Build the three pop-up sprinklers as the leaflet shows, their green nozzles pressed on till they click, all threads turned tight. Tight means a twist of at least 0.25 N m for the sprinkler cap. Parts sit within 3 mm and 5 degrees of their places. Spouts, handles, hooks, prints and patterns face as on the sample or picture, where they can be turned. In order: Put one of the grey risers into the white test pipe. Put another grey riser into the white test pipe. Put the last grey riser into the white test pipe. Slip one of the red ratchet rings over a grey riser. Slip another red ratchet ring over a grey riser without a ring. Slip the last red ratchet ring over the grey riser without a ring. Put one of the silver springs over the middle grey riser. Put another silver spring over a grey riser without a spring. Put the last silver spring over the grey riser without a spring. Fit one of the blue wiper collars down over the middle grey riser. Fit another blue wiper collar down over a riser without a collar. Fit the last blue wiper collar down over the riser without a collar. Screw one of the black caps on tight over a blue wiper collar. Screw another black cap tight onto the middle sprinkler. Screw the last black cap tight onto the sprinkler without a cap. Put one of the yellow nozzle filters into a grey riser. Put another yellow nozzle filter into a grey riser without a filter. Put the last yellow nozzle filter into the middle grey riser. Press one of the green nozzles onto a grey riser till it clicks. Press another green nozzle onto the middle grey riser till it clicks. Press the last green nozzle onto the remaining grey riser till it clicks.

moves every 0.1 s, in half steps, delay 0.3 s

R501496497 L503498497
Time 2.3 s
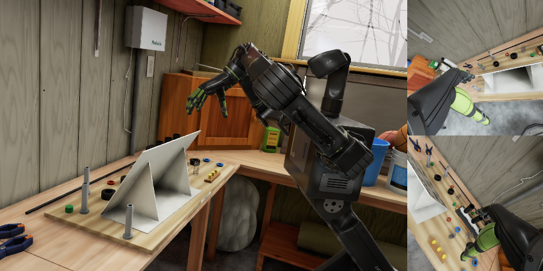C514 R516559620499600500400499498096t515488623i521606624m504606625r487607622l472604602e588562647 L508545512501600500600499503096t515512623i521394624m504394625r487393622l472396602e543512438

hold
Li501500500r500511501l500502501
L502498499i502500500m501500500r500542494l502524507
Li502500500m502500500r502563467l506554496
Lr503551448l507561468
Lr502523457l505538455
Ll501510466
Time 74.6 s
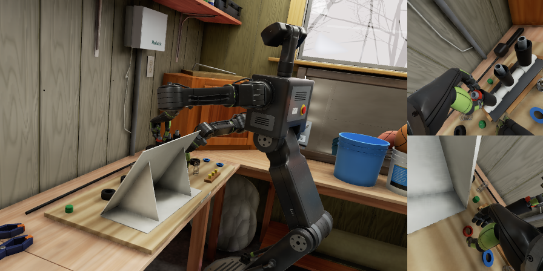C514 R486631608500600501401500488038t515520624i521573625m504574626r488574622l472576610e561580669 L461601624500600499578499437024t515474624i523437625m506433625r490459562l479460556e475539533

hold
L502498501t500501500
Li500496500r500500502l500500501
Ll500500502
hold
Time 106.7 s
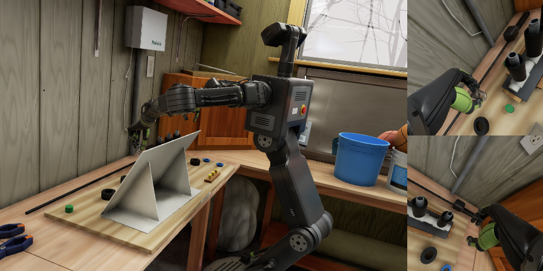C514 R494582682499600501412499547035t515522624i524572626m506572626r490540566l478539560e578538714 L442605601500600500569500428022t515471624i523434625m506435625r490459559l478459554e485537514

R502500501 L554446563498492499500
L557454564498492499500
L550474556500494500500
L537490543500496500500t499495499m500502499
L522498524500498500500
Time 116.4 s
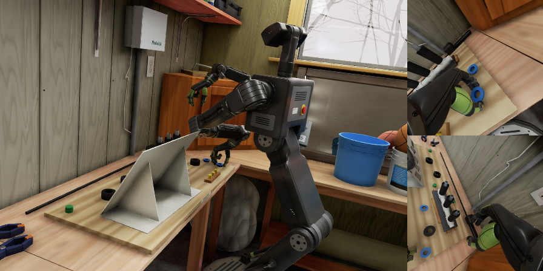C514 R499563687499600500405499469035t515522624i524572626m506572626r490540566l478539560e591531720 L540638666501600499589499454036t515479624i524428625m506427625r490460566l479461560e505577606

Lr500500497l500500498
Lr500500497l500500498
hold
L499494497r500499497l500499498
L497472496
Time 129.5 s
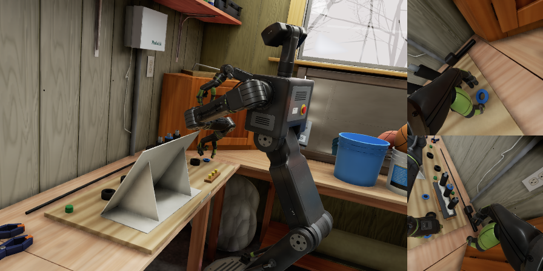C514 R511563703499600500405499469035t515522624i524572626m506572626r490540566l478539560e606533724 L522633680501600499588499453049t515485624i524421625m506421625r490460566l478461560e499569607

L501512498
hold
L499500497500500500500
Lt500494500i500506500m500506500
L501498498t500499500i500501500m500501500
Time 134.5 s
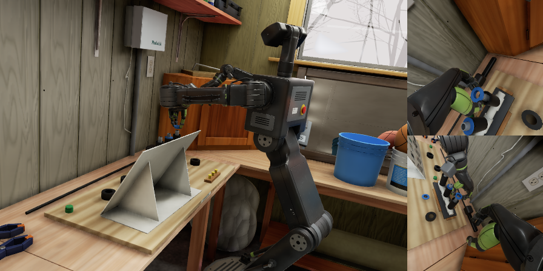C514 R511563703499600500405499469035t515522624i524572626m506572626r490540566l478539560e606533724 L478593668501600500564499423034t515478624i523430625m506429625r490457556l478458551e472542574

L503510499501500503500
L501508498
L501508498
hold
L501498498
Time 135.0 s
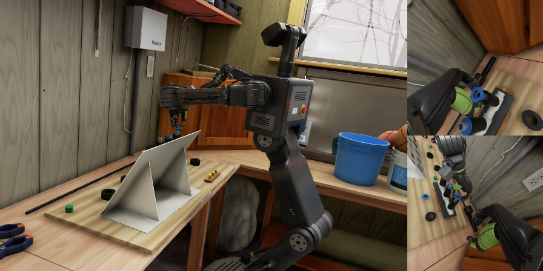C514 R511563703499600500405499469035t515522624i524572626m506572626r490540566l478539560e606533724 L478595668499600500564500423034t515478624i523430625m506429625r490457556l478458551e473544574

hold
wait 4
L502502496
L502504496t501491499i500503500m500505499
L501504498t500497500i500501500m500502500
L501504498t500501500i500499500m500499500
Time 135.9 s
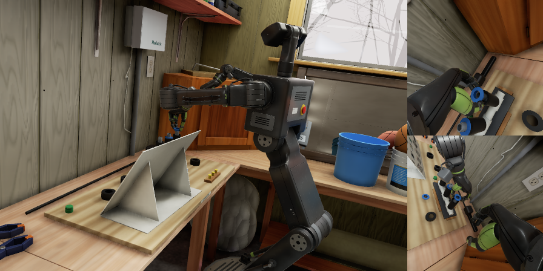C514 R511563703499600500405499469035t515522624i524572626m506572626r490540566l478539560e606533724 L478596668499600500564501423034t515478624i523430625m506429625r490457556l478458551e473544574

Lt500503500i500497500m500497500
Lt500503500i500496500m500496500
hold
Li500498500r500502504l500502503
Lr500501504l500501503
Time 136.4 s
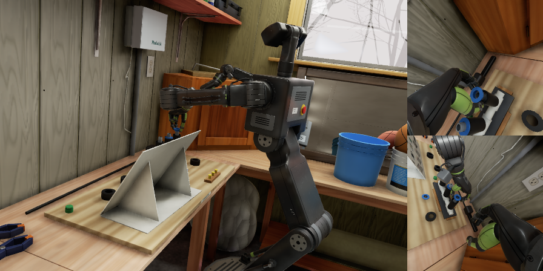C514 R511563703499600500405499469035t515522624i524572626m506572626r490540566l478539560e606533724 L478597668499600500564501423037t514480624i524428625m506427626r490457556l478458551e473545574

L501496498i500499500r500502507l501502506
L500488496499500497500l501500504
L499480493t501499500i500501500m500501500r500500504l500500503
L500480496499500497500r500500502l500500502
L501484498r500500502
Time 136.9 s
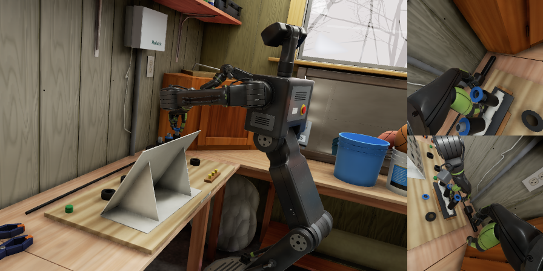C514 R511563703499600500405499469035t515522624i524572626m506572626r490540566l478539560e606533724 L478597668499600500564501423042t514482625i524425625m506424626r490459560l478460554e473545574

L501490498
Lr500500502l500500501
hold
Lt500494500i500506500m500507500l501501501
Lt500498500i500501500m500501500
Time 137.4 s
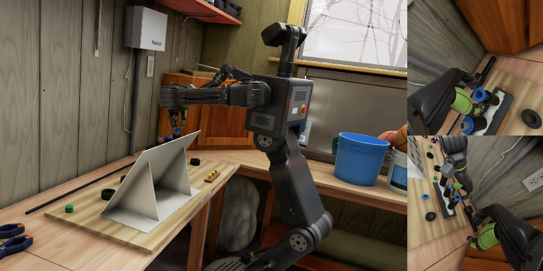C514 R511563703499600500405499469035t515522624i524572626m506572626r490540566l478539560e606533724 L478594667501600499564499423041t515481625i524426625m506425626r490459565l478460558e473543574

Lt500493499i500503500m500503499r500500498l501500499
Lt500495500i500505500m500506500r500501500l500500501
Li500505500m500505500l500500501
Lt500497500i500505500m500505500r500500501l500500501
Lt499500500i500501500m500501500
Lt500495499i500503499m500503499r500499499l500500499
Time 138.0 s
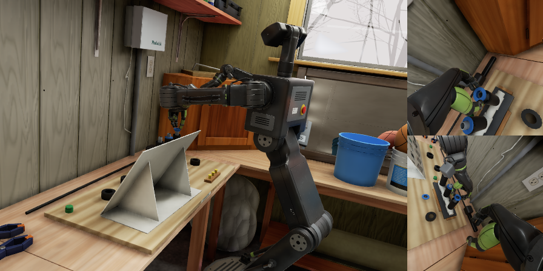C514 R511563703499600500405499469035t515522624i524572626m506572626r490540566l478539560e606533724 L478594667501600499564499423030t515475624i524430625m506430625r490460565l479461559e473543574

Lt500497500i500502500m500502500
Li500502500
hold
Lt500497499i500501499m500502499
Lt499500500i500501500m500501500r500500501
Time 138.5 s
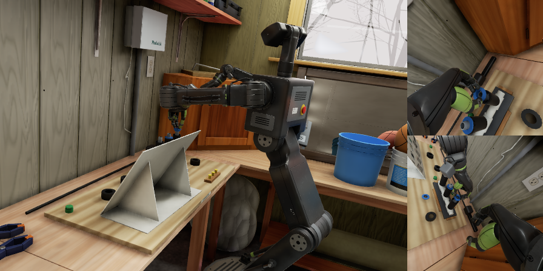C514 R511563703499600500405499469035t515522624i524572626m506572626r490540566l478539560e606533724 L478594667501600499564499423019t515470624i524436625m506436625r490459566l479461559e473543574

L501502498t500501500
L501508498i500500501m500499501
L502514496m500499500
L503520495i500499500
L503524495
L502526496
L502524496
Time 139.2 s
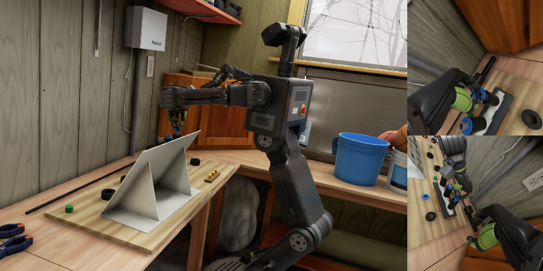C514 R511563703499600500405499469035t515522624i524572626m506572626r490540566l478539560e606533724 L478595667501600500564499423017t515470624i524437626m506437625r490459566l479461559e473544574

L502520496t500501501
L502516496
L502514496m500499501
L502510496
hold
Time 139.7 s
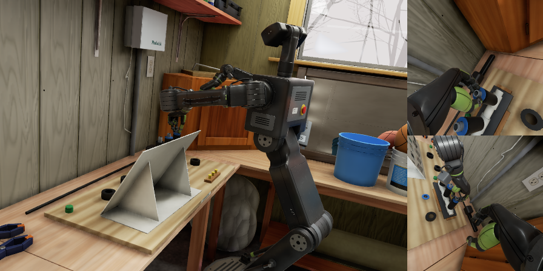C514 R511563703499600500405499469035t515522624i524572626m506572626r490540566l478539560e606533724 L478600667501600500564499423017t515469624i524437625m506437625r490459566l479461559e473546574

hold
L504476491500502500500t500514500i500486501m501486501
L509448482500508500500t500521499i501479500m501478500
L520446450500520500500t500515500i500485500m500485500e487468449
L533470416500530500500t500505499i500496499m500496499e488474411
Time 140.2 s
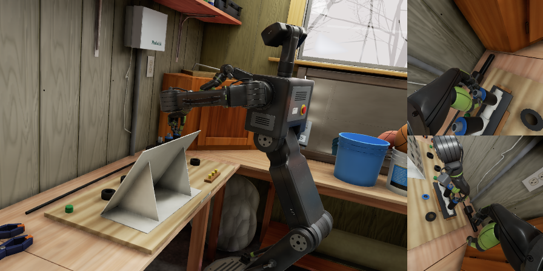C514 R511563703499600500405499469035t515522624i524572626m506572626r490540566l478539560e606533724 L478601667501600499563499423019t515470625i524436625m506436625r490459566l479461559e473547574

L537498398500536500500t500499500
L537520398501538498500i500502500m500502500
L535544408501538498500
L531564419498538499500
L527582437498538499500
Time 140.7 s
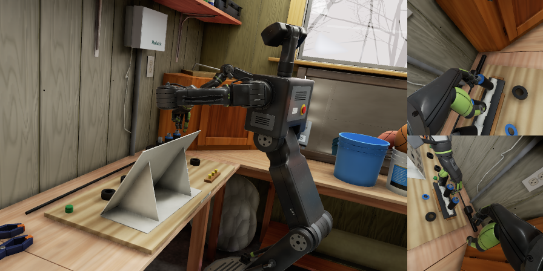C514 R511563702499600500405499469035t515522624i524572626m506572626r490540566l478539560e606533724 L485593649500600500543500410050t515486624i524420625m507420625r490459566l479461559e471541557

L522592451500538500500
L515600465500538500500e510518480
L509600478500536500500
L506586487500528500500
L505568494500520500500
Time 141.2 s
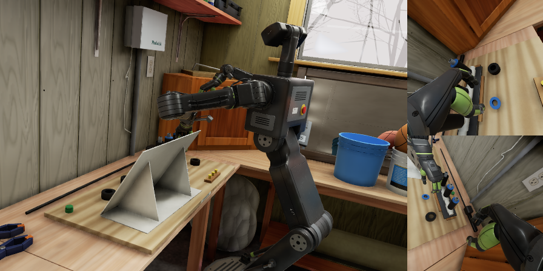C514 R511563702499600500405499469035t515522624i524572626m506572626r490540566l478539560e606533724 L492614631501600500509500400050t515486624i524421625m507421625r490459566l479461559e476546536

L504536497500512500500
L503510499
hold
hold
hold
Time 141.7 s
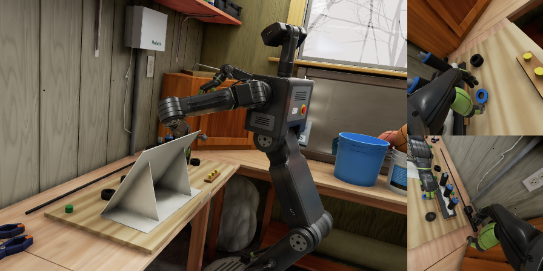C514 R511563702499600500405499469035t515522624i524572626m506572626r490540566l478539560e606533724 L493632629501600500489500401050t515486624i524421625m507421625r490459566l479461559e476551538

hold
hold
L502496501
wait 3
L503506499
L503514499
L503520499
L502520501
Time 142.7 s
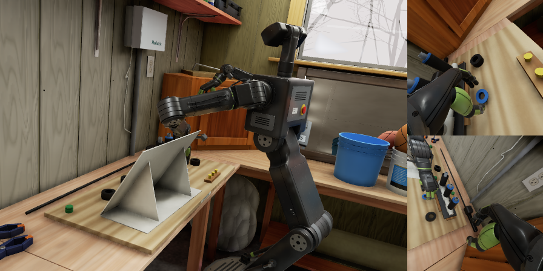C514 R511563702499600500405499469035t515522624i524572626m506572626r490540566l478539560e606533724 L493632629501600500489500401050t515486624i524421625m507421625r490459566l479461559e476551538

L500518500
L501514498
hold
L503500499
hold
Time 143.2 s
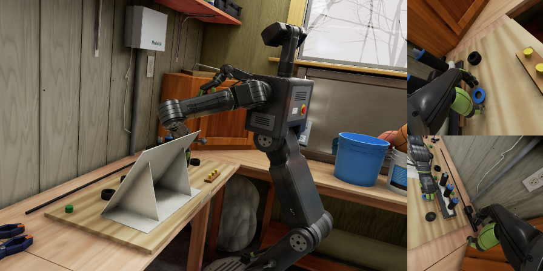C514 R511563702499600500405499469035t515522624i524572626m506572626r490540566l478539560e606533724 L493637629501600500489500401050t515486624i524421625m507421625r490459566l479461559e477554539

Lt500489500i500511500m500511500
Lt500496500i500502500m500502500r500500499
Lt500497500i500503500m500504500r500501500
Lt500496500i500505500m500505500
Lt500496500i500505500m500506500l500500501
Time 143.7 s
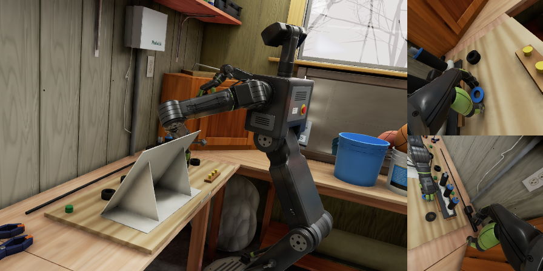C514 R511563702499600500405499469035t515522624i524572626m506572626r490540566l478539560e606533724 L493638629501600500489500401039t515481625i524426626m507426626r490459566l479461559e477554540

Lt500499500i500505500m500502500
Lt500495499i499501500m500502499r500499499l501500500
Lt501491498i499502499m499504498r500500497l500500498
Lt501487498i499504499m499505498l501500497
Lr500500497
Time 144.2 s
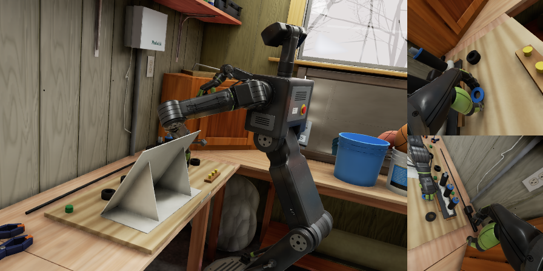C514 R511563702499600500405499469035t515522624i524572626m506572626r490540566l478539560e606533724 L493638629501600500489500401036t515480625i524430626m507429626r490460566l479461560e477554540

Lt501488498i500506499m500507498r500500497l501499497
Lt500489498r500500497
Lr500500497l500500498
Lr500500497l500500498
hold
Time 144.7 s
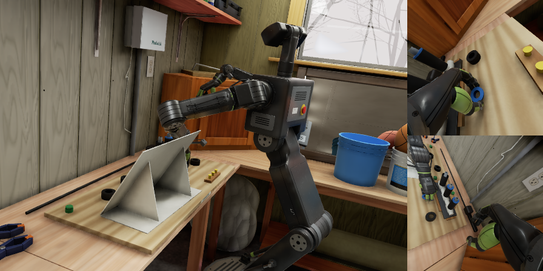C514 R511563702499600500405499469035t515522624i524572626m506572626r490540566l478539560e606533724 L493638629501600500489500401034t515478625i524430626m506429625r490460562l479460556e477554540

L500484500r500499497l500499498
L501458498500496500500
L495432497500486500500
L489414495500474500500r499499499l500499499
L480404495500466500500e500466473
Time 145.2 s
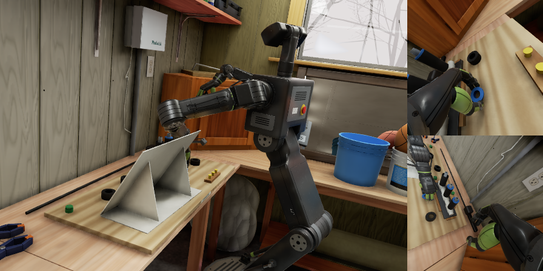C514 R511563702499600500405499469035t515522624i524572626m506572626r490540566l478539560e606533724 L493636629501600500489500401033t515478625i524430626m506429625r491460558l479460553e477554539

L472402493500464500500e500462478
L463406493500462500500r500498499l500500499e501464480
L457410492498462499500
L449416490498464499500
L441422488500464500500
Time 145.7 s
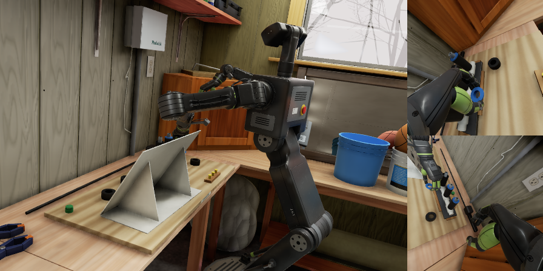C514 R511563702499600500405499469035t515522624i524572626m506572626r490540566l478539560e606533724 L487612628501600500517500401033t515478625i524430626m506429625r490459557l478458552e477546532

L430430488500464500500
L422442486499464502500
L428470487499468502500
L449510490500474500500
L471526495500484500500
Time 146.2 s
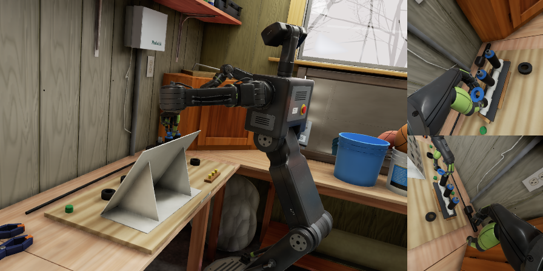C514 R511563702499600500405499469035t515522624i524572626m506572626r490540566l478539560e606533724 L471591625502600500549499413033t515478625i524430626m506429625r490457556l478459551e478538528

hold
L500502500499498502500
hold
hold
L503498499502500501500
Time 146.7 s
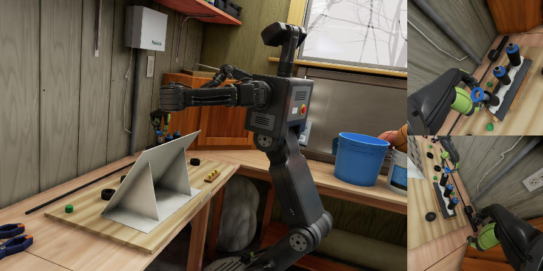C514 R511563702499600500405499469035t515522624i524572626m506572626r490540566l478539560e606533724 L461593623502600500563499422033t515478625i524430626m506429625r490457556l478459551e478538528

L504502500
L504504500502500501500
L504508500
L503510499
L503510499
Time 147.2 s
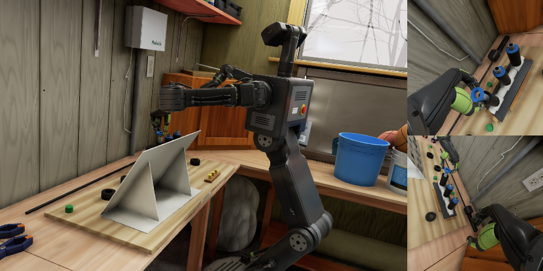C514 R511563702499600500405499469035t515522624i524572626m506572626r490540566l478539560e606533724 L461593624501600500564500423033t515478625i524430626m506429625r490457556l478459551e478538528

L502508501
L502506501
L503504499
L503498499
hold
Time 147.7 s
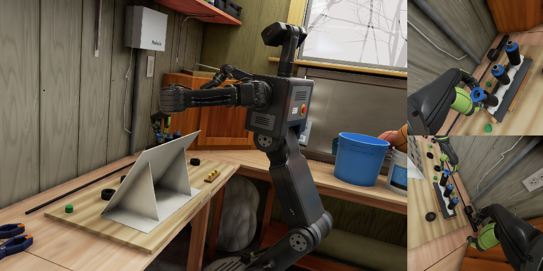C514 R511563702499600500405499469035t515522624i524572626m506572626r490540566l478539560e606533724 L461596624501600501563500423033t515478625i524430626m506429625r490457556l478459551e478539528

hold
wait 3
L501500498
L501504498t500491498i499504499m500505499
Lt500497500i500501500m500502500
Lt500501500i500499500m500499500
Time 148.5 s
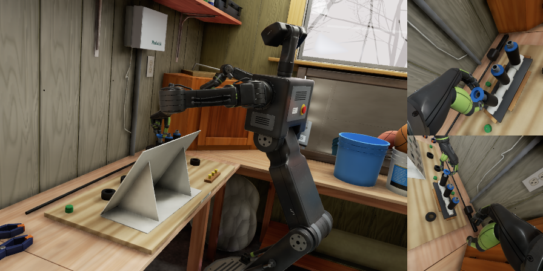C514 R511563702499600500405499469035t515522624i524572626m506572626r490540566l478539560e606533724 L461596624501600501563500423033t515478625i524430626m506429625r490457556l478459551e478539528

Lt500503500i500497500m500497500
Lt500504500i500495500m500495500
hold
Li500497500m500498500r500501504l500501503
hold
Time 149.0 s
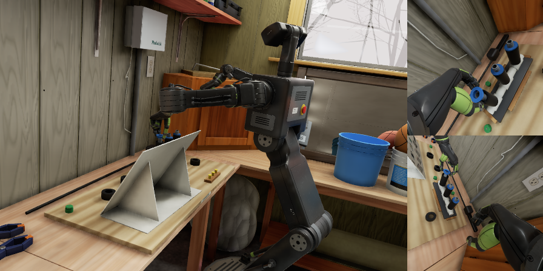C514 R511563702499600500405499469035t515522624i524572626m506572626r490540566l478539560e606533724 L461597624501600500563500423038t515480625i524428626m506427626r490457556l478459551e478539528

L503496499r500502507l501502506
L501488498
L502480496498500499500t501497500i500501500m500501500r500501506l501501505
L502478496t500498500i500502500m500502500r500500502l500500502
L501484498r500500502l500500502
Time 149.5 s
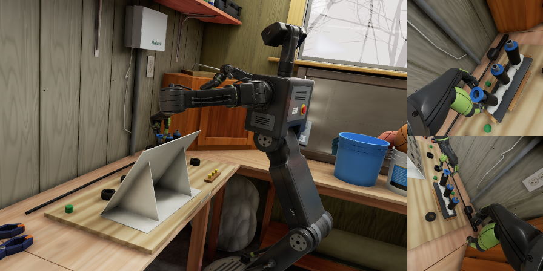C514 R511563702499600500405499469035t515522624i524572626m506572626r490540566l478539560e606533724 L461597624501600500563500423044t515483625i524424626m506424626r490459562l478460556e478539528

hold
L503496499
Lt500493500i500507500m500507500
Lt500497499i500502499m500502499
Lt501492499i499504500m500504499r500500499l500500499
Lt500495500i500505500m500505500r500501500l501500500
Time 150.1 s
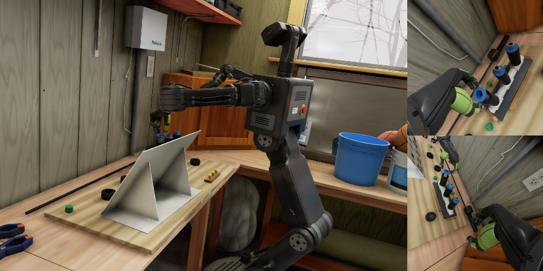C514 R511563702499600500405499469035t515522624i524572626m506572626r490540566l478539560e606533724 L461594623501600500563499423040t515481625i524426626m506426626r490459566l478461560e478538528

Lt500497500i500504500m500504500
Lt500497500i500505500m500504500r500500501
Lt500499500i500501500m500501500
Lt500495499i499503499m500502499r500499499l500500499
Lt500499500i500501500m500501500r500500499l499500500
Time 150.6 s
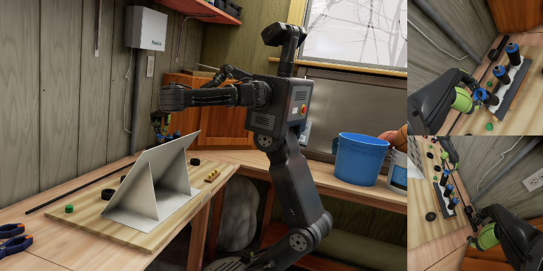C514 R511563702499600500405499469035t515522624i524572626m506572626r490540566l478539560e606533724 L461593623501600500563499423025t515473624i524433625m506433625r490460566l479461559e478538528

Lt500496499i500503499m500502499l500500499
Lt500501500i500499500m500500501r500500501l500500501
Lt500496499i500501500m500502500r500500499l501500499
Lt500501500i500499500m500499500r500500501l500500501
Lt500496499i500502500m500502499r500500499l500500499
Lt501492498i499504499m500504498r500500497l500500497
L502502501m500504499l501500497
L502508501t499505502i500498501m500498501r500500502l500500502
L503514499m500497502r500500502l500500502
L501518498i501497501r500500502
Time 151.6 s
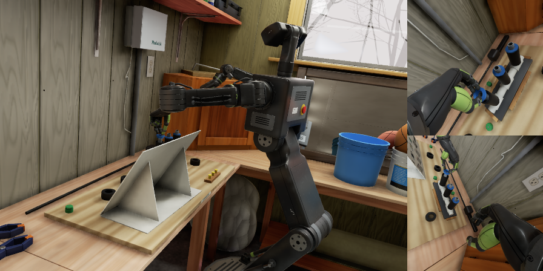C514 R511563702499600500405499469035t515522624i524572626m506572626r490540566l478539560e606533724 L461593623501600500563499423012t516465623i523438625m506438624r490460564l479461558e478538528

L502522496t500505501i501497501r500500501l500500501
L502522496
L502522496t500503501
L504520497
L504516497
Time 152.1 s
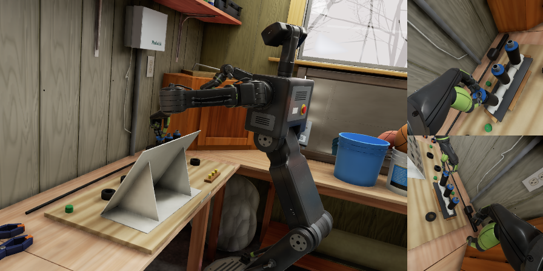C514 R511563702499600500405499469035t515522624i524572626m506572626r490540566l478539560e606533724 L461597623501600500563499423017t515469624i523438625m506437625r490460565l479461559e478539528

L504512497m500499501
hold
Lt500501500
hold
Lt500500499
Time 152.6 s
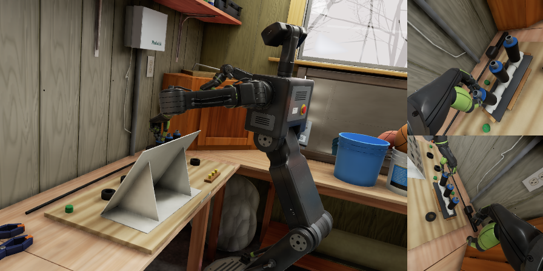C514 R511563702499600500405499469035t515522624i524572626m506572626r490540566l478539560e606533724 L461601623501600500563499423019t515471625i524437626m506437625r490460566l478461560e478541528

R502496501500502500500 L503500499t500505499i501493500m501493500
R508488506500508500500 L504476500500502500500t500517499i501479499m501479500
R516478517500516500500 L510452507500506500500t500520500i501472498m501472499
R531478531500526500500 L535448529500516500500i499483499m500483499
R540486545500532500500 L564462550500528500500t500507500i499496500m499496499
R544496551500534500500 L579480562500534500500i499503501m499503500e480500553
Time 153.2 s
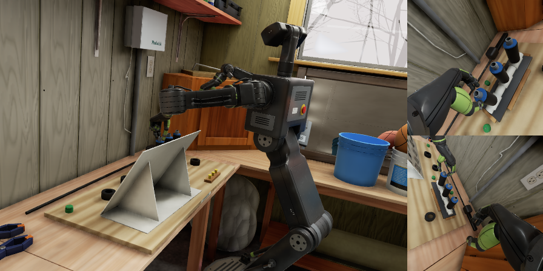C514 R512561703499600500404499473035t515522624i524572626m506572626r490540566l478539560e606533724 L461598624501600500563499422043t515481624i525423625m507423626r490460566l478461560e478540528

R542504550500534500500 L577492565500534500500i500503501e480498559
R532514538500528500500 L577502565500534500500
R522520524500518500500 L576510562500536500500i500501500
R511514510502510501500 L575522560500536500500
R504504502 L571534555502534501500
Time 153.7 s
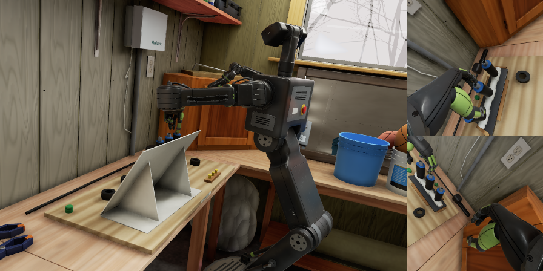C514 R522560716499600500400499503035t515522624i524572626m506572626r490540566l478539560e618531725 L478591638501600500539499408062t515492624i524414625m506414625r490460566l478461560e474539538

R501498498501500498500 L566546551503534499500
L559558547501534498500
L551570541500534500500
L542580532500534500500e510532547
L530586524502534501500e510528538
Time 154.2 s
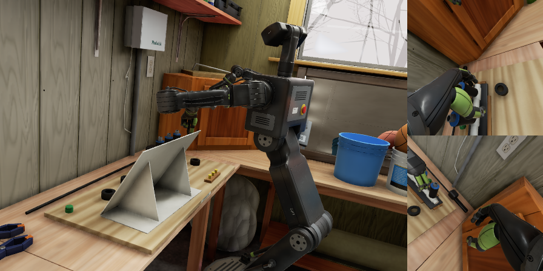C514 R524563718499600500400499509035t515522624i524572626m506572626r490540566l478539560e622532725 L497601654501600500507500400062t515492624i524415625m506414625r490460566l478461560e472545556

R501498498 L519588516502534501500
L510578507501528498500
L504558502501518498500
L501530498502510501500
L501508498
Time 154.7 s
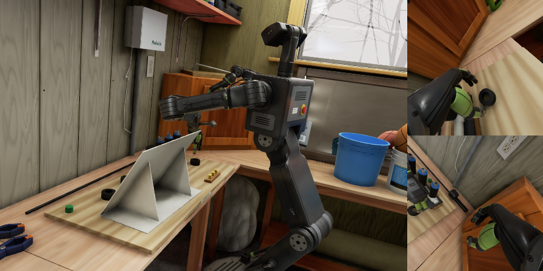C514 R524563718500600500400499509035t515522624i524572626m506572626r490540566l478539560e622532725 L506624662501600499475499403062t515492624i524415625m506414625r490460566l478461560e475554569

hold
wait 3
L500498496
hold
hold
hold
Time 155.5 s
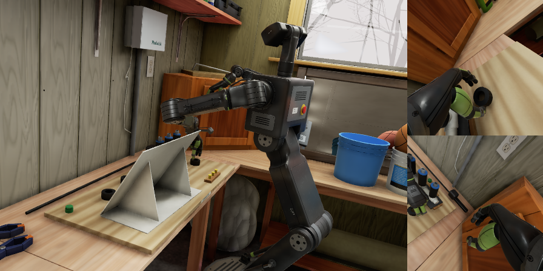C514 R524563718499600500400499509035t515522624i524572626m506572626r490540566l478539560e622532725 L506630662501600500469500405062t515492624i524415625m506415625r490460566l478461560e476557571

L501506498
L501514498
L501522498
L499524497
L499520497
L501514498
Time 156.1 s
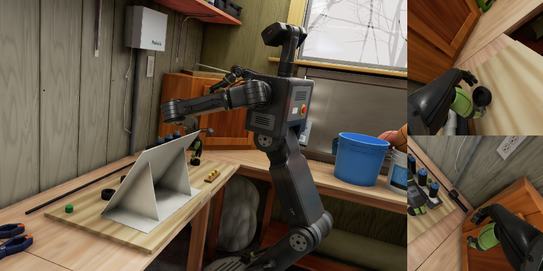C514 R524563718499600500400499509035t515522624i524572626m506572626r490540566l478539560e622532725 L506631662501600500469500405062t515492624i524415625m506415625r490460566l478461560e476558571

L502508496
hold
hold
Lt500493500i500506500m500506500
Lt500488500i500512500m500512500
